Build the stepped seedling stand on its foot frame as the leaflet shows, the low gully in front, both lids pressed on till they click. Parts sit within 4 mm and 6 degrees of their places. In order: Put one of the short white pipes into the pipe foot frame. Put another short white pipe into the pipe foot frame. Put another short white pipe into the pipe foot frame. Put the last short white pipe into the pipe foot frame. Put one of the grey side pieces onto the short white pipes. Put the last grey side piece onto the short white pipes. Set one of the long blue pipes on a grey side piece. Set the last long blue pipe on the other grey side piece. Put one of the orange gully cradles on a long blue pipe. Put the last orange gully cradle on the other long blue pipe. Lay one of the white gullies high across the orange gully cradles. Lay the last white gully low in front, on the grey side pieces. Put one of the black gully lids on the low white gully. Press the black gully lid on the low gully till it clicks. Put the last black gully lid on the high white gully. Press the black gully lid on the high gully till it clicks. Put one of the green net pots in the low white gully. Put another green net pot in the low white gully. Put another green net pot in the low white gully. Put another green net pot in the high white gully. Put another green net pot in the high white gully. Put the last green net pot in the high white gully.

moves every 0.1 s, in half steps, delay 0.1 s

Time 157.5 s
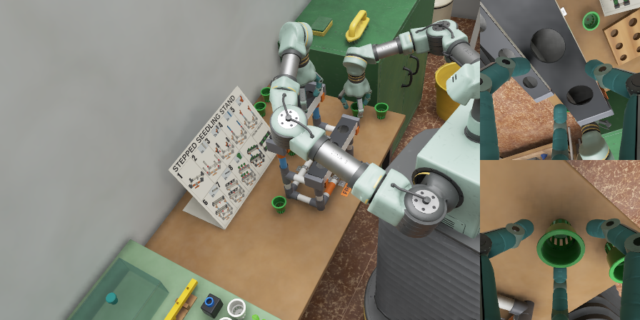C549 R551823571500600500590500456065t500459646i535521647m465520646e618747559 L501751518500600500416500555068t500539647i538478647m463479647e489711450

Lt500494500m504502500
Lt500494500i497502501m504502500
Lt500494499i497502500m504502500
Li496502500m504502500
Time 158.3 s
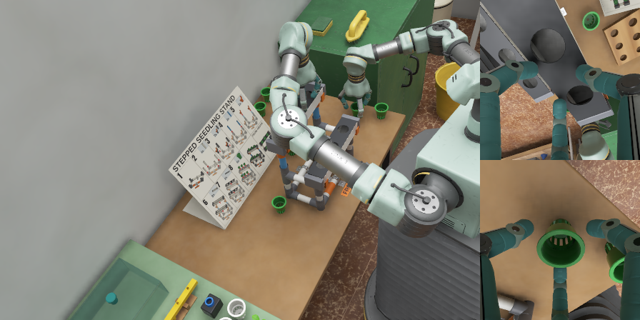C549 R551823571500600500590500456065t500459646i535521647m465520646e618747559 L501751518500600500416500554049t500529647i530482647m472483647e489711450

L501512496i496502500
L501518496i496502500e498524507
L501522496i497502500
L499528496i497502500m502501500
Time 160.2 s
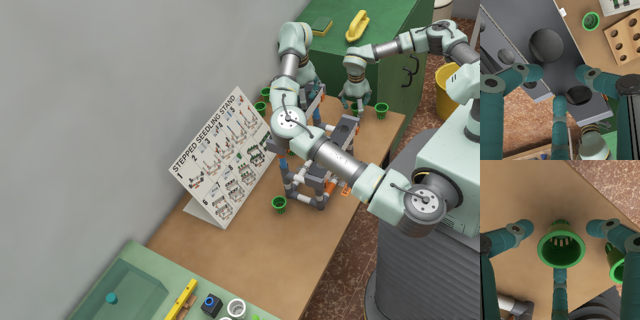C549 R551823571500600500590500456065t500459646i535521647m465520646e618747559 L501751518500600500416500554041t500528647i525485647m477486646e489712451

hold
hold
Rt500505500i496497500m504498500 Lt500509500i506497500m492496500
Lt500513500i510495500m488493500
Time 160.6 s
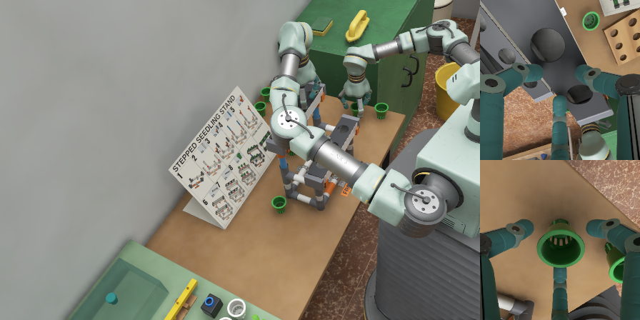C549 R551823571500600500590500456065t500459646i535521647m465520646e618747559 L501751518500600500416500554041t500528647i525485647m477486646e489711451

Ri496497500
Rt500505500i495497500m504498500 Lm493496500
Rt500505500i495497500m504498500
Rt500505500i495497500m503498500 Li501499500
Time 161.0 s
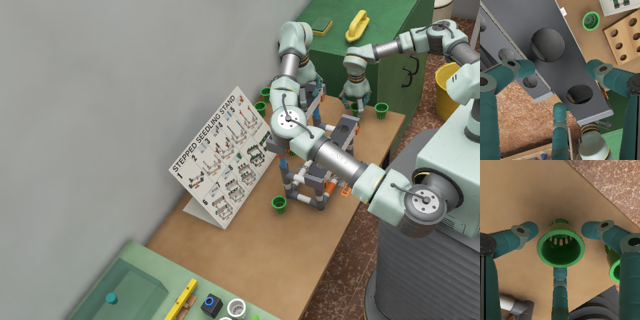C549 R551823571500600500590500456054t500465646i530517647m469518646e618747559 L501751518500600500416500554065t500541647i535480647m465480646e489711451

Rt500505500i495497500m503498500
Rt500505500i495497500m503498500
Rt500505500i495497500m503498500
Rt500505500i495497500m503498500
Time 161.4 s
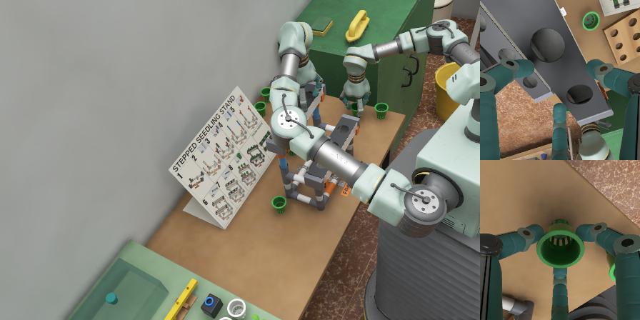C549 R551823571500600500590500456042t500472646i524514647m473516646e618747559 L501751518500600500416500554066t500541647i535480647m465479646e489711451

Rt500505500i495497500m503498500
Rt500501500i497498499m501499500
Rt500504498i493496497m506496498
Rt500507497i489494495m510494496
R501484498t500509497i489493495m511494496 L498488494
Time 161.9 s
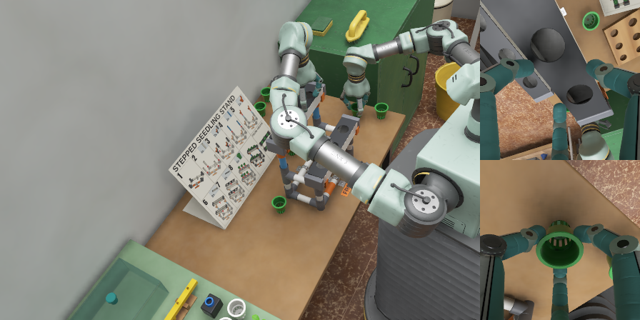C549 R551823571500600500590500456039t500473647i522513647m474515647e618747559 L501751518500600500416500554066t500541647i535480647m465479646e489711451

R501460496t500508497 L494472487500502500500
R502428491 L482460470502506499500
R502402483 L467456445505512497500
R502384470 L449462418509518496500
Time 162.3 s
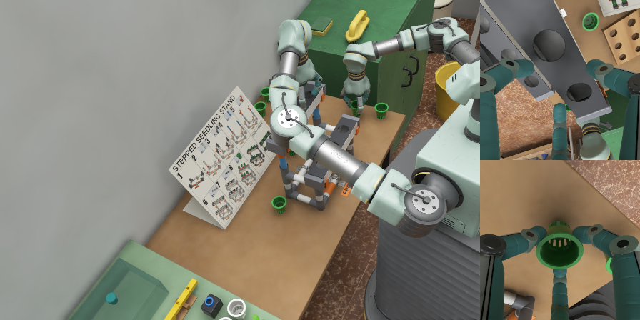C549 R551818571500600500590500456036t500475646i521512647m475514646e619744560 L500748517500600500417500555066t500541647i535480647m465479646e489709449

R503376456 L434468400511524495500
R501376442500502500500 L427476387511526495500
R501382427 L423482382511528495500e434518383
R500390415500504500500 L423486382513528494500e441522377
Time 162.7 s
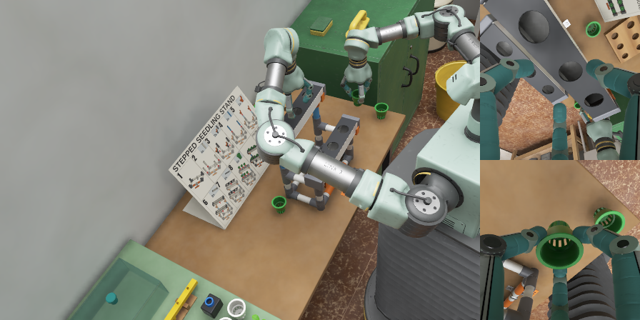C549 R551799565500600500590500456036t500475646i521513647m475514646e621733560 L491742503503600506424498565066t500541647i535480647m465479646e479708434

R498398405 L421492380513528494500
R491406397500504500500 L421498382513528494500
R485414390498504499500 L424506386511528495500
R478424384498504499500 L440526406510522497500
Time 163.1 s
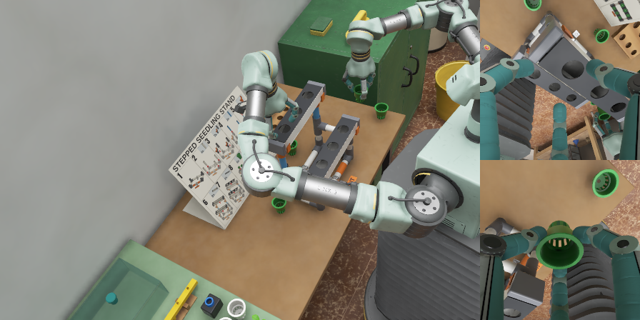C549 R551782551499600500589501454036t500475646i521512647m475514646e621724560 L478741484507599512435495576066t500541647i535480647m465479646e470711412

R471434382498506499500 L460550436508516498500
R462442380 L481580466
R454450382500506500500e406484473 L492608486
R444458382e396486466 L499626496
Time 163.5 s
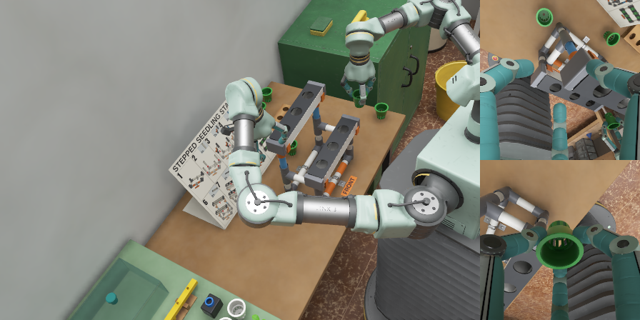C549 R546771532500600500587500452036t500475646i521512647m475514646e612718557 L470748471510598517443492582066t500541647i535480647m465479646e466718397

R436468384500506500500 L501636498
R427478387 L504638499
R419486391500506500500 L503638497
R418498400 L504638499
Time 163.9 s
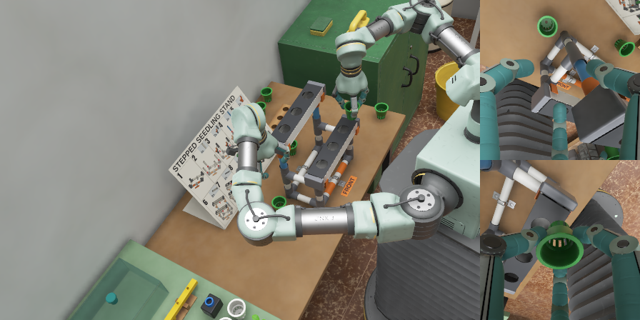C549 R536765513500600500586500449036t500475646i521512647m475514646e594715551 L469770471510598516444492582066t500541647i535480647m465479646e465732393

R419508412498506501500 L504638499
R432522431 L504634501
R452536453 L504626501e510576499
R474536474 L504610501e512572499
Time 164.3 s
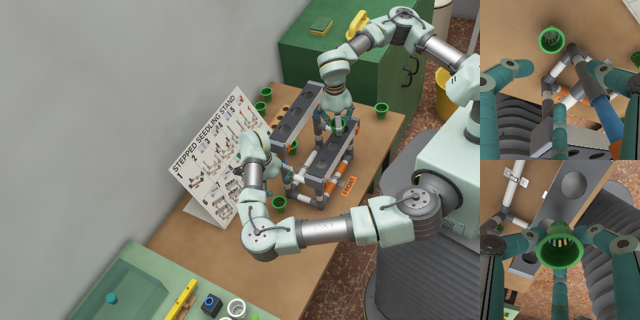C549 R522766498501600500585499447036t500475646i521512647m475514646e577715540 L469793471511598516444492582066t500541647i535480647m465479646e465745391

R491524488501500502500 L504594501
L504566499
L504538499
hold
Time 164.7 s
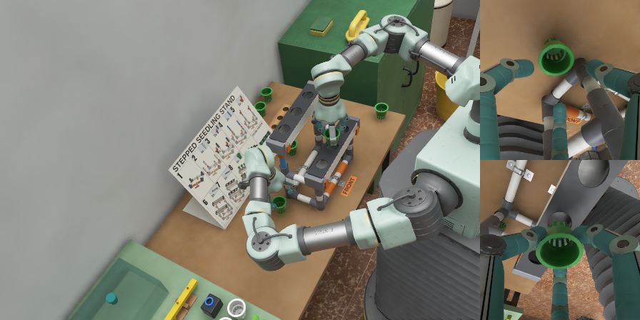C549 R519771494500600500584500446036t500475646i521512647m475514646e573719538 L469810471511598516444492582066t500541647i535480647m465479646e467755391

hold
hold
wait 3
R505498503i490493495m511495496 L505496503
hold
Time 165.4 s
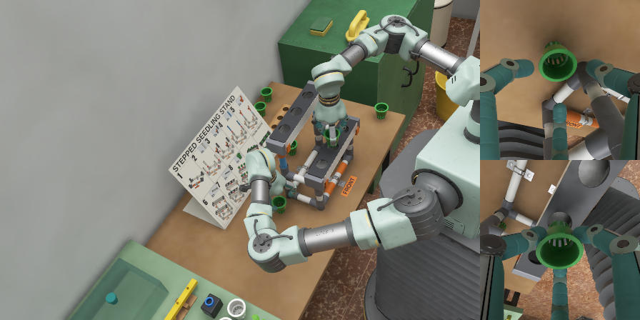C549 R519771494500600500584500446036t500475646i521512647m475514646e573719538 L469812471510598517444492582066t500541647i535480647m465479646e467756390

R505498503
L502496501
R504498501
hold
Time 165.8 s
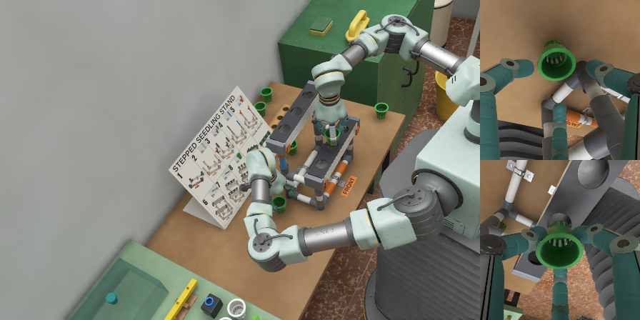C549 R519771495500600500584500446036t500475646i521512646m475515646e574719538 L469812471510598517444492582066t500541647i535480647m465479646e467756391

hold
R504504501 L498510501
R505514503498500499500 L496524499498500501500
R503528503 L496538499
R503538503 L498544501
R502540501 L500540500
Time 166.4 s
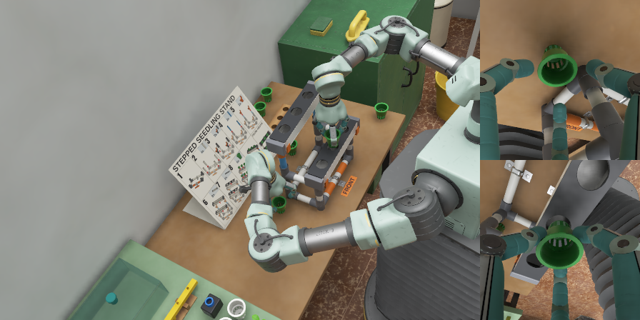C549 R519773495501600499584499446036t500475646i521512646m475515646e574720539 L469815471511598516444493582066t500541647i535480647m465479646e468758391

R504536499 L502534499
R504524499 L502520499
hold
hold
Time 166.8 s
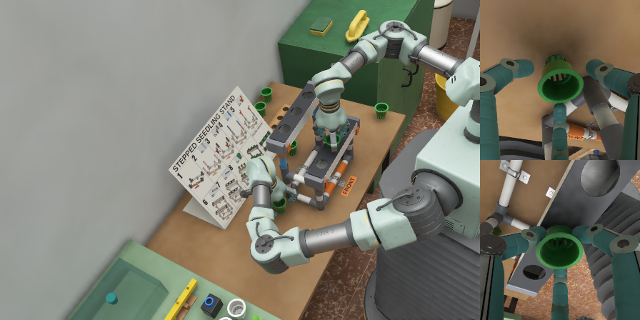C549 R519779495501600499584499446036t500475646i521512646m475515646e574725539 L468821471510598516444493582066t500541647i535480647m465479646e468761392

hold
hold
Rt500503499i494497498m505497499 Lt500495500i496503500m504503500
Rt500501500i500500501m501500500
Rt500499500i501501500m499501500 Lt500495500i496503500
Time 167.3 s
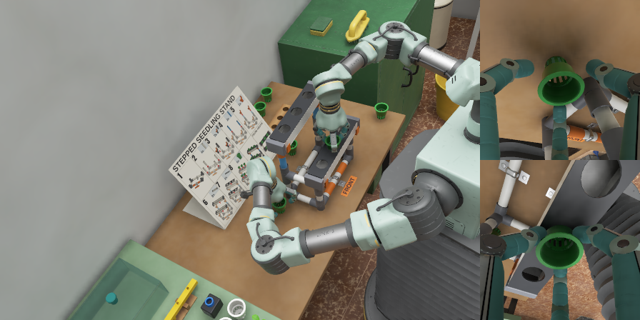C549 R519780495501600499584499446036t500475646i521512646m475515646e574725539 L468822471510598516444493582065t500540647i535480647m465480646e469761392

Rt500497500i502501500m498501500 Lt500495500i495502500m504502500
Rt500496500i503502500m497502500 Lt500495500i495502500m504502500
Rt500491500i509505500m493504500 Lt500495500i495502500m504502500
Rt500488500i512507500m490506500 Lt500495500i496503500m504502500
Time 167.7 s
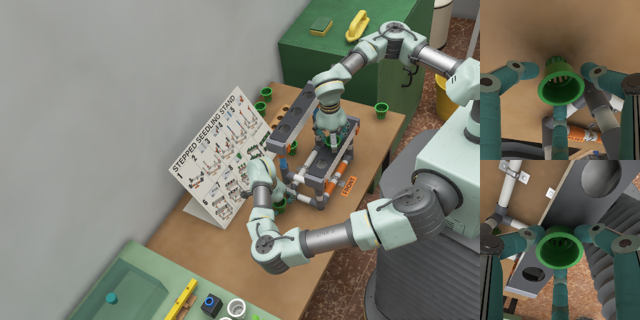C549 R519780495501600499584499446042t500472646i524513647m473516646e574725539 L468822471510598516444493582052t500533647i529483647m470483646e469761392

Rm493504500 L504496499t500495500i496503500m504502500
Rt500494500m496502500 Lt500495500i496503500m504502500
Lt500495500i495503500m504502500
Lt500494500i499500500m499500500
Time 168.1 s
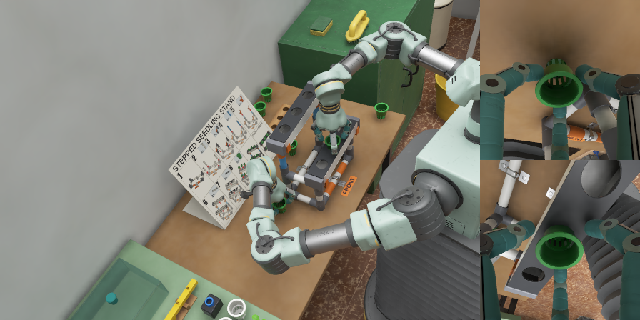C549 R519780495501600499584499446064t500460646i535520647m465521646e574725539 L468822471510598516444493582042t500528647i525486647m474485646e469761392

Lt500497499i496502498m504502499
Lt500494497i491505496m508505497
Lt500493496i487508494m513508495
R502486499 L502484499i488507495
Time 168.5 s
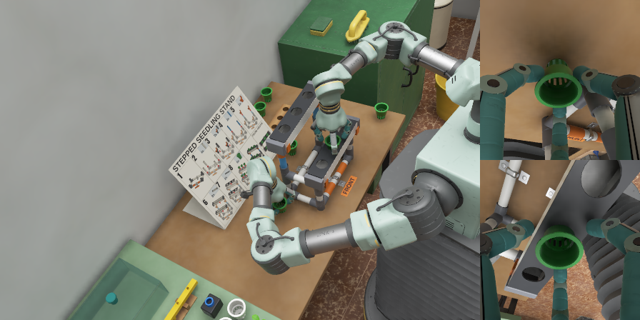C549 R519780495501600499584499446065t500459646i535520647m465521646e574725539 L468822471510598516444493582039t500525647i524486647m474485647e469761392

R504464501 L502458499i489507496
R507440504 L505426497m511506496
R516422514 L508398492
R526420528 L514380482500498500500i489506496
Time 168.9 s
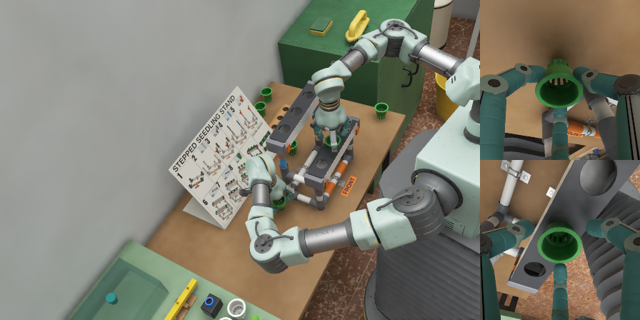C549 R519776495501600499584499446065t500459646i535520647m465521646e574722539 L468817471510598516444493582037t500525646i523487646m475486646e468759391

R539430546500498500500 L520370474500496500500
R554454564e562476537 L528368464500494500500
R570478583500496500500e582494551 L533370454500492500500
R579502597500496500500 L543374443498492501500
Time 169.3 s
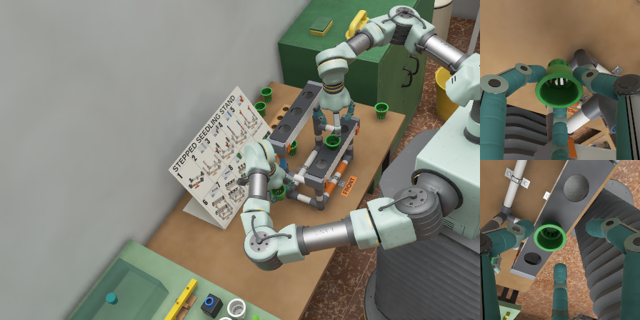C549 R524765502501600499585499447065t500459646i535520647m465521646e581714543 L471797467510598516442492581037t500525646i523487646m475486646e466748388

R583522604500494500500 L551382435498490501500
R585538604 L563390432498486501500
R583550602502494499500 L573398431500484500500
R582556598 L580410442499480498500
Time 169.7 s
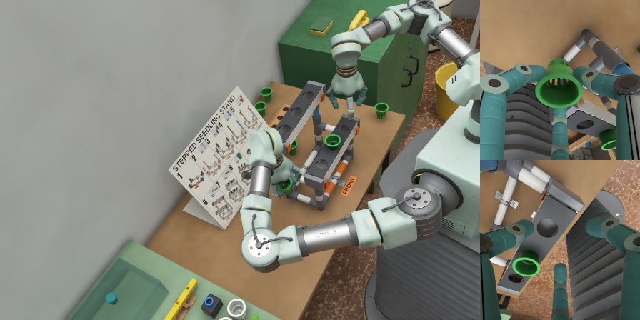C549 R537767518501600499586499449065t500459646i535520647m465521646e598716552 L478778458508598517438492578037t500525646i523487646m475486646e465738381

R579564597502496501500 L582428460499478498500
R579568595501496502500 L584448490498478499500
R575574596501496502500 L582468520498478499500
R574576592500496500500 L578484554500478500500
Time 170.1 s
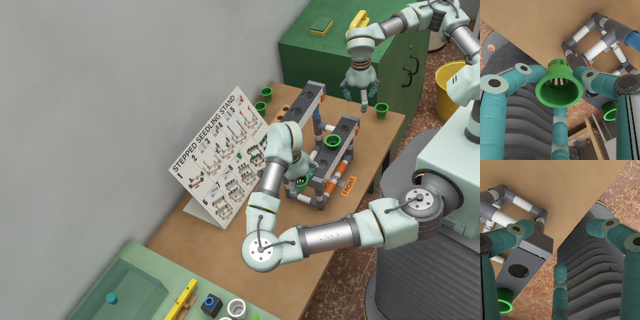C549 R549777534500600500587500451065t500459646i535520647m465521646e615723559 L491765450506598518429492570037t500525646i523487646m475486646e466733379

R572580591502496499500 L572498584500476500500
R571582587502496499500 L565510603500478500500
R570586585 L552520610499480498500
R565588580501496502500 L541528599502484499500
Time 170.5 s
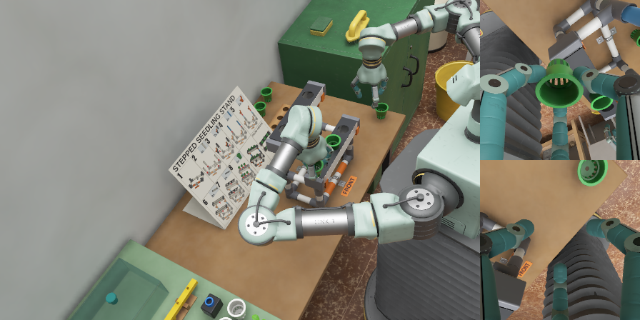C549 R561790550500600500589500454065t500459646i535520647m465521646e630730561 L503764462504598518420492560037t500525646i523487646m475486646e465732397

R560588571 L527536578502490499500
R548582556 L517532549502494499500
R533574537502498499500 L508520523
R518556520 Li489505496m511505496
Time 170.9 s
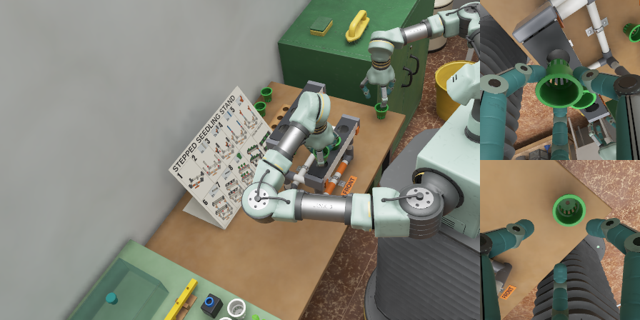C549 R570805562499600499589500455065t500459646i535520647m465521646e641737561 L508769476503598518416493554037t500525646i523487646m475486646e467735413

R508532508
hold
L499498498
hold
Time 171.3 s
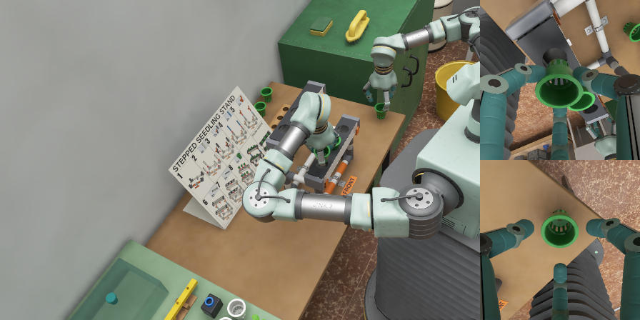C549 R573813565500600500590500456065t500459646i535520647m465521646e642740560 L508771478503598518416493554037t500525646i523487646m476486646e467736414

hold
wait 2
R497496495 L499498496
L498498494
R497496495
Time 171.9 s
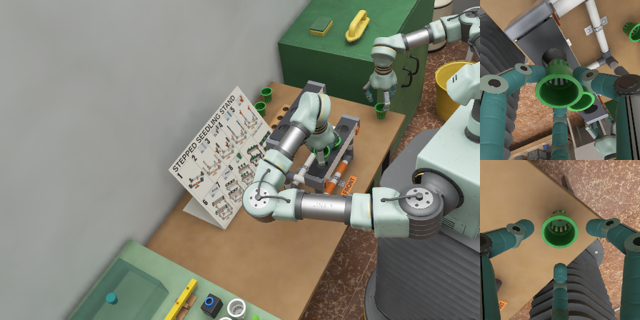C549 R573813565500600500590500456065t500459646i535520647m465521646e642740560 L508771478503598518416493554037t500525646i523487646m476486646e467737414

hold
hold
hold
R501508498 L500500500494500502500
R503522497 L500502500490500501500
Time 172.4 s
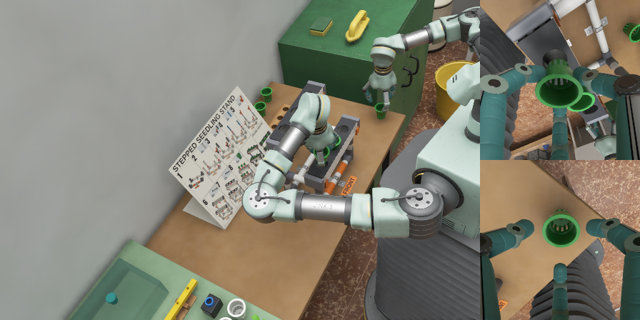C549 R572813565500600500590500456065t500459646i535520647m465521646e642740560 L508771477503598518416493554037t500525646i523487646m476486646e467737413

R503536497500498500500 L501504502485500500500
R501542498 L501506502483500498500t500494498i489505495m512504495
R501540498 L501506502482500496500
R501534498 L500508500485500498500
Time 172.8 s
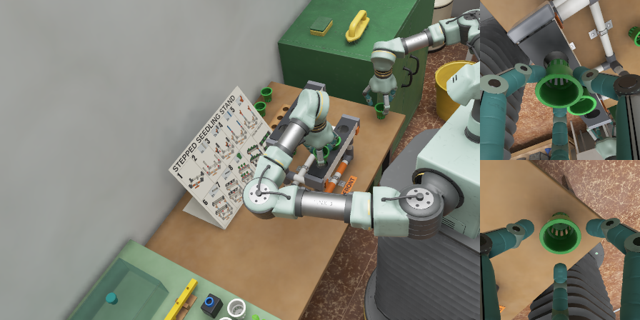C549 R572818565500600500590500456065t500459646i535520647m465521646e641743560 L508772478504599512416497554037t500525646i523487646m476486646e468735416

R501520498 L499520498489500499500
L501532498
R499500498 L501540498
L501538498m511505496
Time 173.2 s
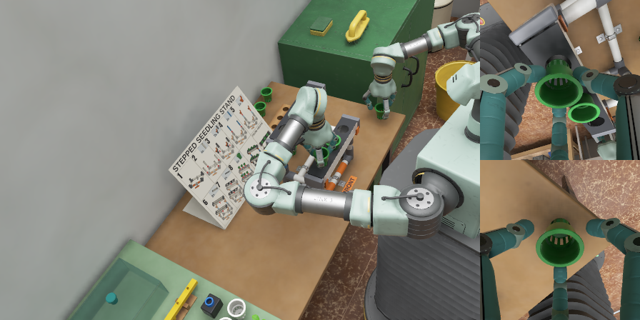C549 R573822565500600500590500456065t500459646i535520647m465521646e641745560 L508775478505600504416502554037t500525646i523487646m476485645e468735418

L501526496
hold
hold
hold
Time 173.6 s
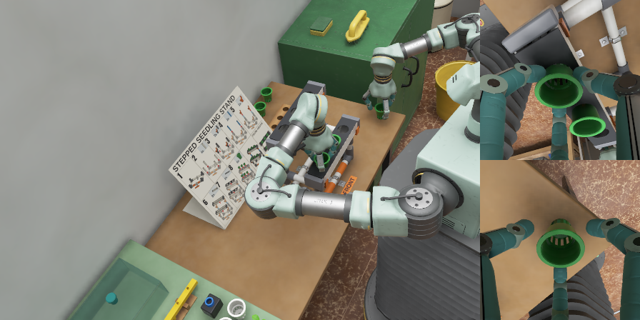C549 R572823565500600500590500456065t500459646i535520647m465521646e641746560 L508780478505600504416502554037t500525646i523487646m476485645e468739418

Rt500504500i496498500m503498500 Lt500495499i491504497m508504498
Rt500505500i495497500m504497500 Lt500498499i497501499m503501499
Lt500501500i501500500m499500500
Rt500505500i495497499m504498500 Lt500502500i502499500m498499500
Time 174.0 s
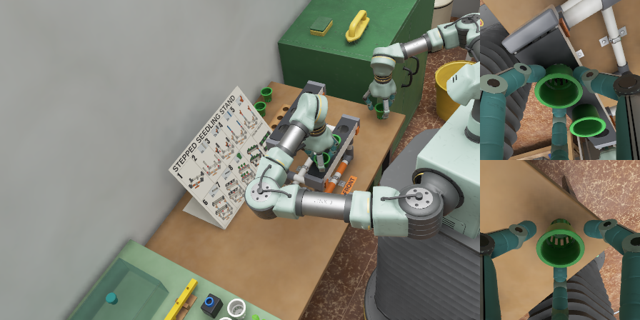C549 R572823565500600500590500456059t500463647i532519647m467519646e641746560 L508780478505600504416502554038t500525646i524487646m476485646e468739418

Rt500505500i495497499m504498500 Lt500504500i503498500m497498500
Rt500505500i495497500m504498500 Lt500504500i503498500m497498500
Rt500505500i496498500m504498500 Lt500511500i508495500m492496500
Rt500505500i496498500m504498500 Lm494497500
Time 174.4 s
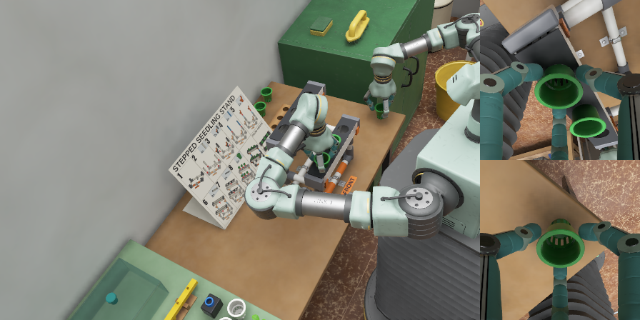C549 R572823565500600500590500456048t500469646i527516646m471517646e641746560 L508780478505600504416502554046t500529646i527485646m472483646e468739418

Rt500505500i496498500m504498500 Lt500508500
Rt500505500i496498500m504498500 Li503498500
Rt500505500i496498500m503498500
Rt500502499i498498499m502498499
Rt500504498i494496497m506496498 Lm499500500
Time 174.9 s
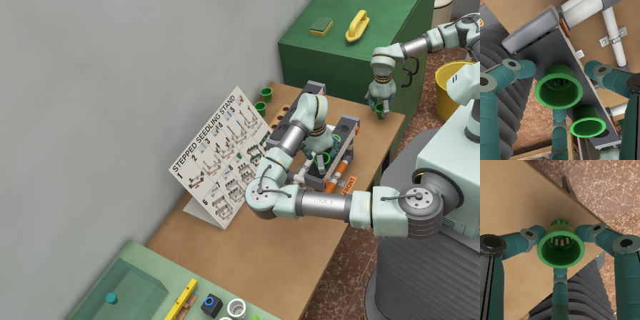C549 R572823565500600500590500456039t500474647i524514647m475515647e641746560 L508780478505600504416502554061t500539646i533481646m467480646e468739418

Rt500507497i490493495m510493496
R501494498t500508497i489494496m511494496 L499494498
R498472494 L501478496e501494504
R495446489 L501460489
